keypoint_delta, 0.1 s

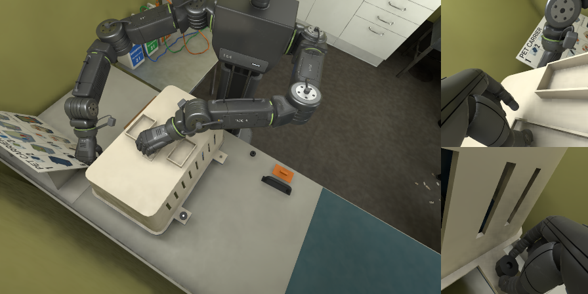R -330 750 286, 13 99 -9, -12 -8 -99, 14, tips 11 22 104, 14 58 106, 5 38 53, -9 35 47, -18 35 43. L -143 604 288, -29 95 -9, 90 31 31, 17, tips 13 -19 104, 13 -61 105, 5 -36 62, -8 -34 55, -18 -32 50. Base. Camera 903, 11 89 45, 99 -12 0

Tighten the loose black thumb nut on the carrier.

R496501493494500515517499507t500498500i500503500m500500500r500501500l500500500 L498513498516504505485493495t499517501i500501500m500500499r500500500l500500499 B500500500
